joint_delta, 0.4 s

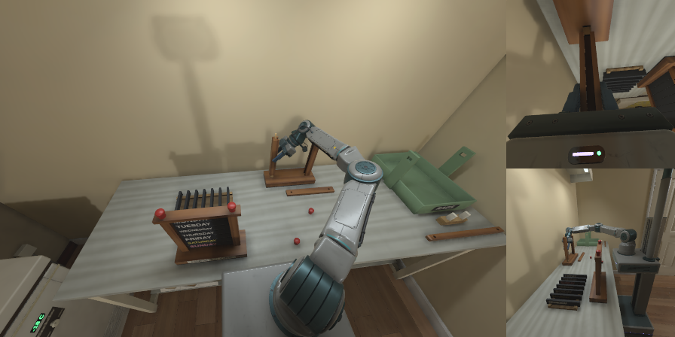R joints 51 82 81 67 142 -76 99, 676 -72 191, 2 66 -75, -100 3 0, 32. Torso joints 605. Base. Camera 4 139 799, 70 -10 -71, -14 -99 0

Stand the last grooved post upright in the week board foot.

R501507495503497507496468 B500500500
